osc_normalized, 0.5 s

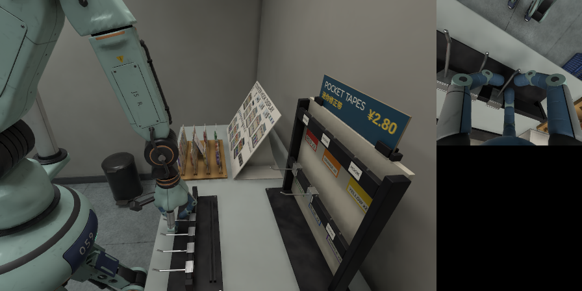R 312 32 32, 0 0 -100, 1 100 0, 19, tips 0 -18 133, 15 9 132, -15 9 133. Base. Camera 420 -374 530, 4 85 -53, 100 -6 -2

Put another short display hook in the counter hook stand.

[0.000, 0.000, -0.006, 0.000, 0.000, 0.000, 0.86, 0.000, 0.028, -0.001, -0.026, -0.019, 0.000, 0.033, -0.018, -0.003, 0.000, 0.000, 0.000]
